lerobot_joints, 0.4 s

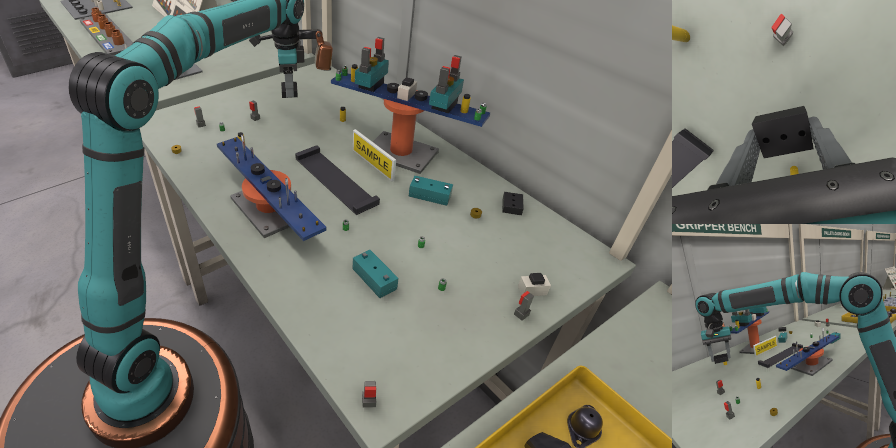R joints -35 15 81 0 83 55, 675 436 108, 0 0 -100, 34 94 0, 56. Base. Camera 221 -806 787, 32 67 -67, 90 -44 0
{"j1.pos": -35.3, "j2.pos": 15.1, "j3.pos": 81.3, "j4.pos": 0.1, "j5.pos": 83.3, "j6.pos": 55.4, "grip.pos": 51, "forward.pos": 0.0, "left.pos": 0.0, "turn_left.pos": 0.0}

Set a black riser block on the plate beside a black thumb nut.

{"j1.pos": -33.0, "j2.pos": 4.5, "j3.pos": 88.3, "j4.pos": 0.1, "j5.pos": 87.1, "j6.pos": 12.4, "grip.pos": 42, "forward.pos": 0.0, "left.pos": 0.0, "turn_left.pos": 0.0}
